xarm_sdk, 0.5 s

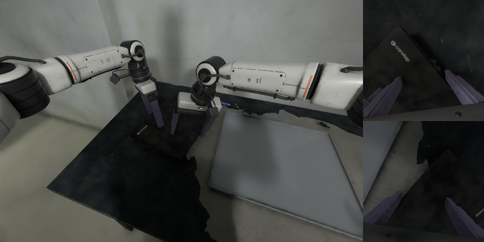R 533 43 50, 5 20 -98, -19 96 19, 104. L 594 187 49, -9 -19 -98, 77 60 -19, 104. Base. Head 8 44. Camera 152 12 480, 71 10 -70, 14 -99 0
right.set_servo_cartesian([533.0, 42.5, 49.9, 168.9, 5.0, -170.0])
right.set_gripper_position(693)
left.set_servo_cartesian([594.0, 186.9, 49.4, -169.0, 5.0, 129.0])
left.set_gripper_position(689)
base.move(0.0, 0.0, 0.0)
head.move(8.3, 44.3)

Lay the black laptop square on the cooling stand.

right.set_servo_cartesian([540.0, 36.8, 115.8, 165.5, 8.6, -160.7])
right.set_gripper_position(664)
left.set_servo_cartesian([576.4, 140.4, 113.1, -166.1, 8.9, 131.6])
left.set_gripper_position(661)
head.move(8.4, 44.3)
